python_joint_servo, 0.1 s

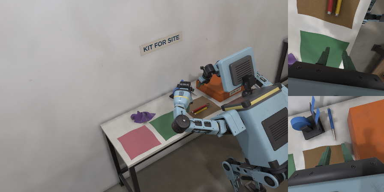R joints 150 4 -84 80 -97 94 -107, 591 45 140, 46 1 -89, 3 -100 0, 34. L joints -4 114 71 115 -63 105 -40, 424 342 128, 0 1 -100, -100 -1 0, 40. Torso joints 216. Base. Camera -655 1164 1213, 75 -34 -56, -49 -86 -13
right.servo_j([2.613, 0.073, -1.464, 1.392, -1.691, 1.634, -1.860])
right.gripper.move(0.034)
left.servo_j([-0.072, 1.981, 1.248, 2.009, -1.093, 1.840, -0.700])
left.gripper.move(0.040)
torso.move(0.216)
base.move(0.000, 0.000, 0.000)

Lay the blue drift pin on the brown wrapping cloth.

right.servo_j([2.609, 0.060, -1.468, 1.379, -1.707, 1.616, -1.874])
left.servo_j([-0.072, 1.981, 1.248, 2.010, -1.092, 1.839, -0.699])
